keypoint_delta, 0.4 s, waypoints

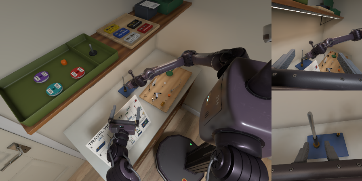R -106 837 669, -53 71 47, 66 0 75, 40. L -72 567 296, 12 8 99, 99 -3 -12, 110. Base. Camera 988, -4 81 58, 100 5 0

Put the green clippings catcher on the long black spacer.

R499438495517499538543497522 L500500500500500500500500500 B500500500
